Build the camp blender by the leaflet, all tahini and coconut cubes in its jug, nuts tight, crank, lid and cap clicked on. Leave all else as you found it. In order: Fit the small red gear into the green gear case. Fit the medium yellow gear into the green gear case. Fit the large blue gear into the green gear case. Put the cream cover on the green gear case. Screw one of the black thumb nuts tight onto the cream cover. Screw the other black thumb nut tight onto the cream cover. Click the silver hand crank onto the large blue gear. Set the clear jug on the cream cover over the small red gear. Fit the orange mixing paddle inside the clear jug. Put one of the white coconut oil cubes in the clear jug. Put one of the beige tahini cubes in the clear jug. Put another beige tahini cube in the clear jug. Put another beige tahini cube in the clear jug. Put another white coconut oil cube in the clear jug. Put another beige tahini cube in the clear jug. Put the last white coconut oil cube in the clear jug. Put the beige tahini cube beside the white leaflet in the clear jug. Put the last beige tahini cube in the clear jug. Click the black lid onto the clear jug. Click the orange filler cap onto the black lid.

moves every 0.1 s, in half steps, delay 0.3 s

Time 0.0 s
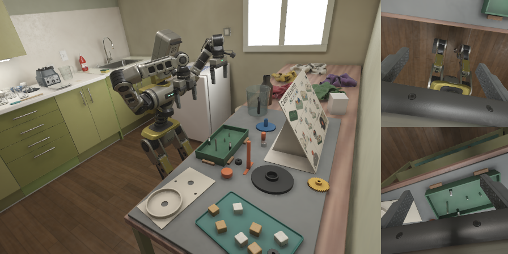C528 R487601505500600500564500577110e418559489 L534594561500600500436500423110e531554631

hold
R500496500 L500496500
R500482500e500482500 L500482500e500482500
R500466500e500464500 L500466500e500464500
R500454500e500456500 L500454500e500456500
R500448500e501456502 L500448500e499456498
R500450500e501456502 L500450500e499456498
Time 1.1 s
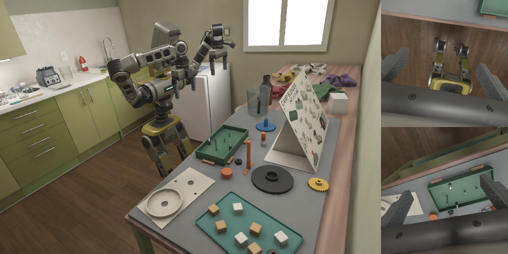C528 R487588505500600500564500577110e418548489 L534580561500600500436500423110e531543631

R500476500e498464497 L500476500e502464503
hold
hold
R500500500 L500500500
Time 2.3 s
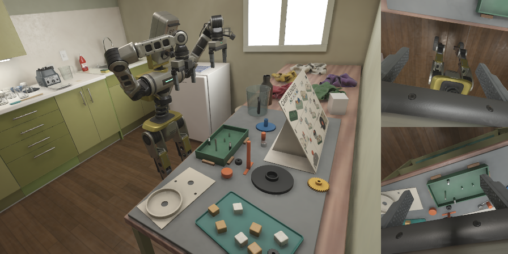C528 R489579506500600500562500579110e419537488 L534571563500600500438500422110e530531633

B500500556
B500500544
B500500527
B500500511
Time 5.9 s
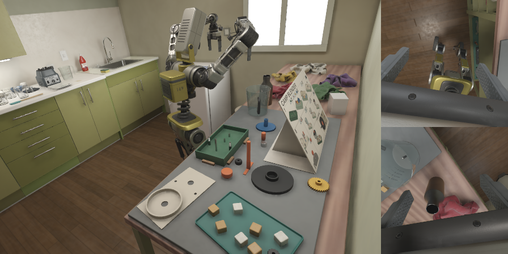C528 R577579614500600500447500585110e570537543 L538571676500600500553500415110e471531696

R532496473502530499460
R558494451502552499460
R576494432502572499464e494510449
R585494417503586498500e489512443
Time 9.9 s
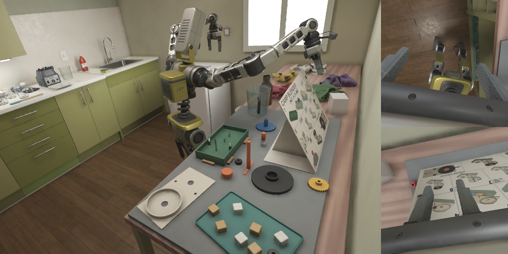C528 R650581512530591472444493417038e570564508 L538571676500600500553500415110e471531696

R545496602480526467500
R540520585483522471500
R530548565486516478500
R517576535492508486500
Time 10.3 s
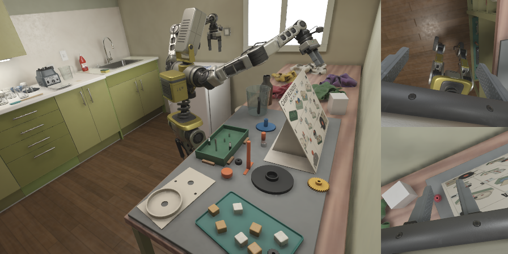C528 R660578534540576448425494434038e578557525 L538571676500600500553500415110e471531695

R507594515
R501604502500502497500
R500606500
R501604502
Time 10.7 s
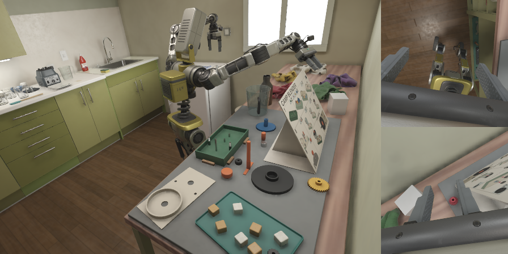C528 R665593547544564437419500442038e584561537 L538571676500600500553500415110e471531696

R500604500e512550493
R500604500
R499604498
R500600500
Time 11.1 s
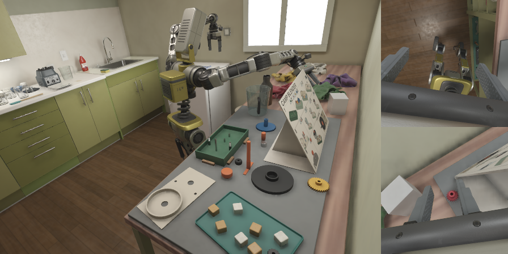C528 R666613547544564437418500443038e586568535 L538571676500600500553500415110e471531696

R500592500
R500568500
R500544500
R501522502
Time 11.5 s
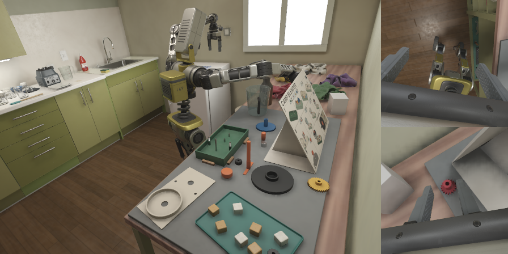C528 R666635547544564437418500443038e589578536 L538571676500600500553500415110e471531696

hold
hold
hold
R504510489
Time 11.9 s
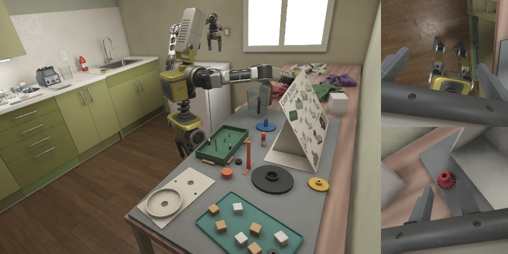C528 R666644547544564437418500443038e590583538 L538571676500600500553500415110e471531696

R511522479
R521532469
R526536465
R521532469
R516524478
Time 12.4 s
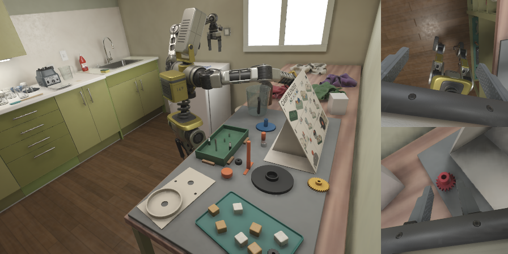C528 R667646545544564437418500443038e590584537 L538571676500600500553500415110e471531696

R509512488
hold
hold
R500500500500500500462
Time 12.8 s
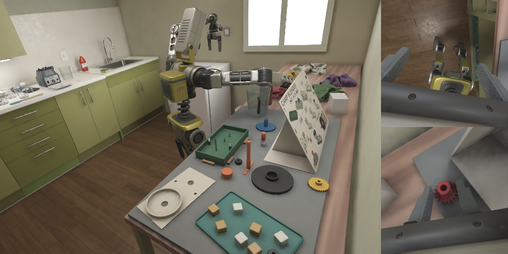C528 R672653538544564437418500443038e590589539 L538571676500600500553500415110e471531696

hold
hold
hold
hold
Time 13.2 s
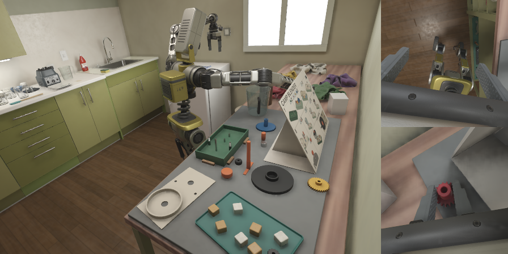C528 R672653538544564437418500443021e590589539 L538571676500600500553500415110e471531696

hold
R498486501
R500466500
R499438498
R500418500e495454486
R500404500e491450484
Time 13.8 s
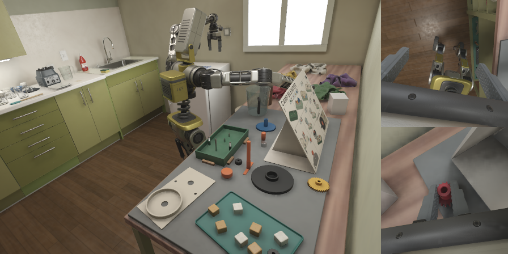C528 R672651538544564437418500442021e590589538 L538571676500600500553500415110e471531696

R500398500
R500398500
R500398500
R499398498
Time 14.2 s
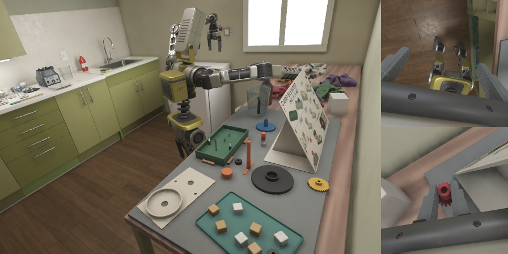C528 R672633538544564438418500442021e589580535 L538571676500600500553500415110e471531696

R500398500
R500398500
R501398502
R500396500
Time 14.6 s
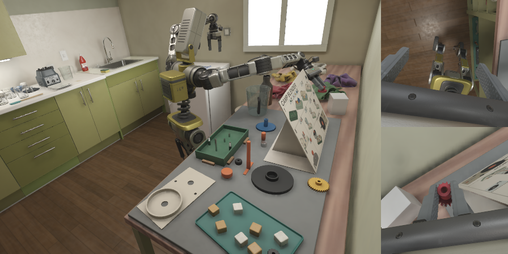C528 R672611538544565438418500442021e587572533 L538571676500600500553500415110e471531696

R500394500
R500394500
R500402500
R500424500
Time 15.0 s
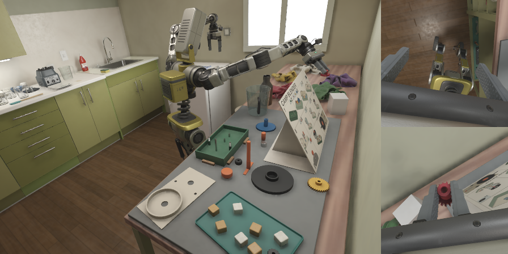C528 R672588538544565438418500442021e585564536 L538571676500600500553500415110e471531696

R500450500
R502476499
hold
hold
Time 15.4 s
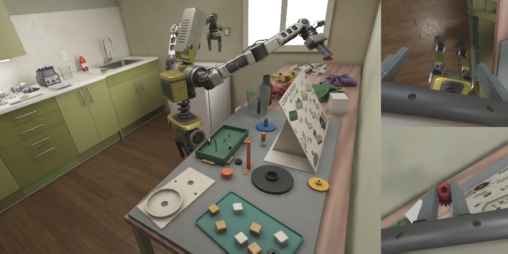C528 R671568538544565438418500443021e584557546 L538571676500600500553500415110e471531695

hold
hold
B496500506
B490500515
B483500527
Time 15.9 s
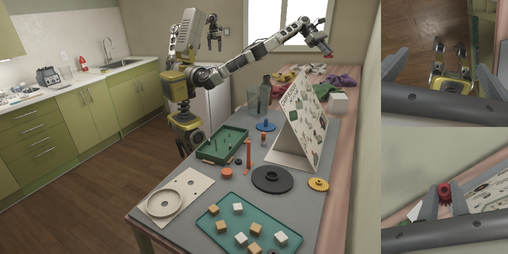C528 R672567538544564437418500443021e584556547 L538571676500600500553500415110e471531695

R497496502 B476499538
R498498504 L496500501 B469499548
R500498503 B464498556
R497498500500498500500 B459498563
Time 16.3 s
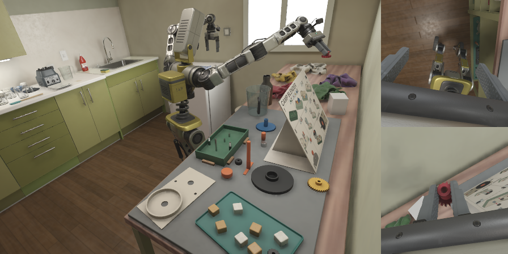C528 R671568544547564439421500439021e583556550 L532571676500600500556500417110e463531693

R498498501 B455497569
B452497574
L499498498 B451496577
R500500500 B450496579
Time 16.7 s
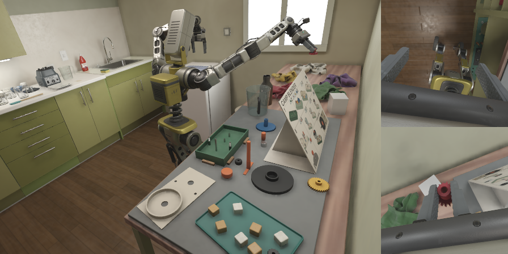C528 R665568568556564448432500426021e577556559 L505571675500600500569500428110e435531681

B450496578
B451497576
B454497573
B457497568
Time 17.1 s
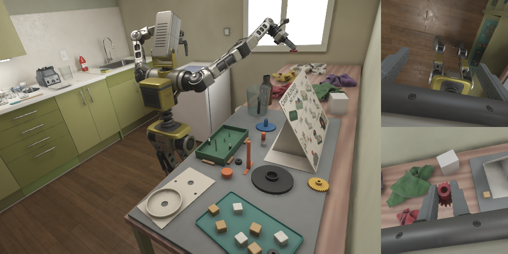C528 R649567599567564462451500413021e566556570 L469571666500600500584500445110e400531655

R503502500 B461497561
B466498553
R503502498 B472499544
B478499535
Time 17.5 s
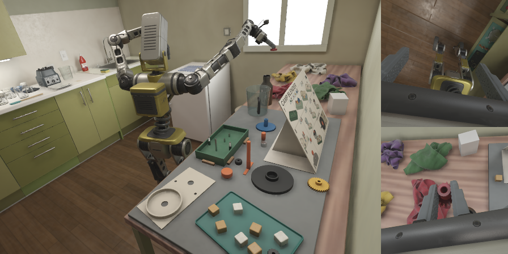C528 R625567626574564480474500403021e550556578 L435571648500600500595500467110e368531617

L502502503 B485500524
R503502500 B492500512
R503502500 L504500502 B498500502
R503502500500502500500 B501500493
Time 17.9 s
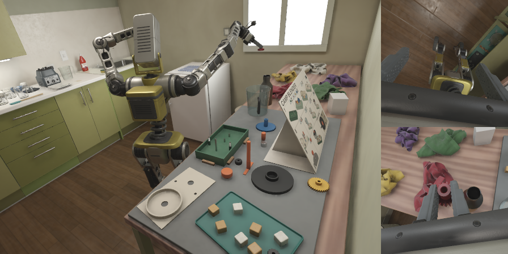C528 R612567636576564489485500401021e545556580 L420571636500600500598500479110e359531601

B501500486
B500500479
R500498497 L500500500 B499500472
B499500465
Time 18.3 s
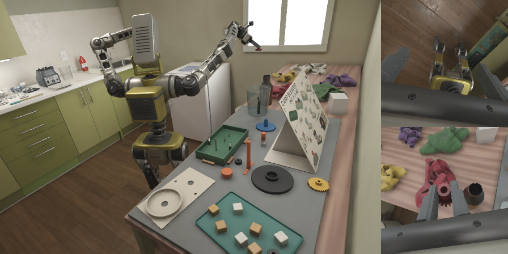C528 R612568636576564489485500401021e545556578 L420571635500600500598500479110e359531600

R503500498 B500500459
L502500499 B500500453
B500500446
R499500498 B500500441
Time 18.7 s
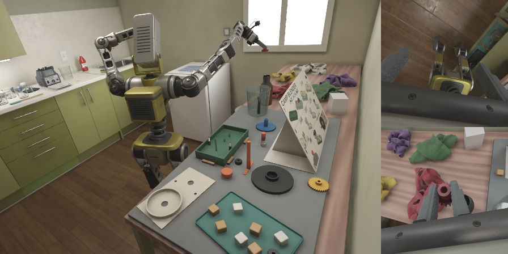C528 R620567619574564482476500403021e548556567 L429571636500600500596500471110e366531607

R500500497 B500500436
B500500432
B500500427
B500500424
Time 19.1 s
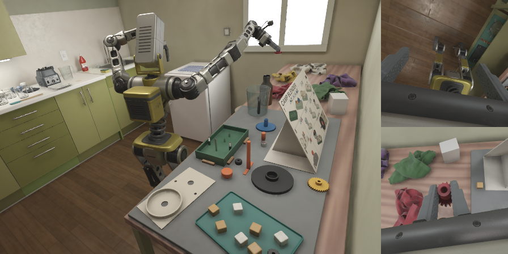C528 R630567592571564471463500407021e552556552 L443571635500600500590500457110e376531615

L502500499 B500500421
R499500498 B500500419
B500500417
B500500417
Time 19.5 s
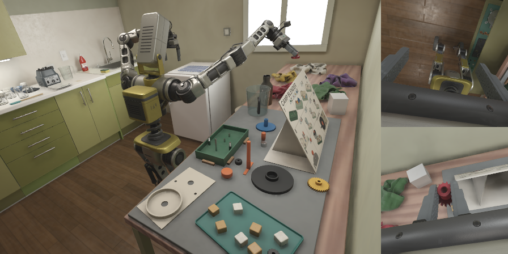C528 R638567542562564455441500419021e552556519 L468571631500600500577500436110e400531629

B500500416
B500500416
B500500417
B500500419
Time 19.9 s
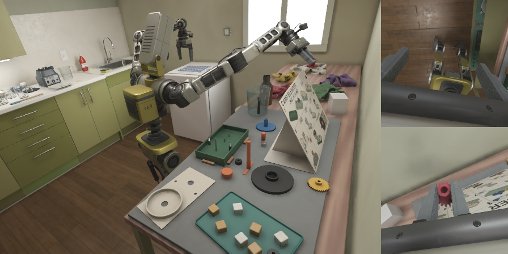C528 R634568491549564441423500437021e544556490 L491571619500600500559500419110e425531634

B500500421
B500500424
B500500427
B500500431
